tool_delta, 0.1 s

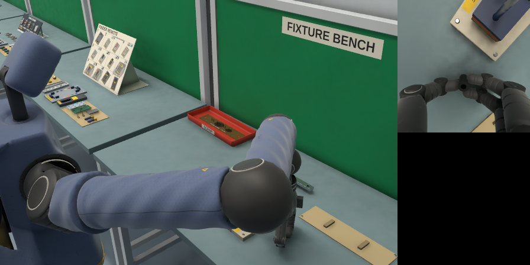R 195 911 985, 0 100 0, 31 0 95, 7, tips 0 -18 159, 15 15 160, -15 9 159. Base. Camera 927, -3 49 87, 100 5 0

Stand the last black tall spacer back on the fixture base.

R500500477500500500493t500502499i500497499m500501500 B500500500
